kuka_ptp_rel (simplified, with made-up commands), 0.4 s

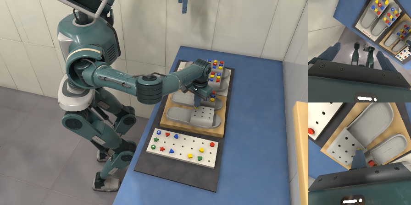R joints 106 44 -115 92 -79 76 3, 502 -243 100, 0 0 -100, -66 75 -1, 0. L joints 141 23 -125 72 -44 97 -143, 483 168 384, 0 0 -100, 0 -100 0, 110. Torso joints 343. Base. Camera 243 -1096 971, 5 71 -70, 100 -9 -1

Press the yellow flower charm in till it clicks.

R: PTP_REL {A1 -1.15, A2 -0.22, A3 -0.23, A4 -0.62, A5 -0.51, A6 -0.93, A7 -0.28}
L: PTP_REL {A1 -0.27, A2 -0.30, A3 0.00, A4 -0.58, A5 0.01, A6 0.17, A7 -0.22}
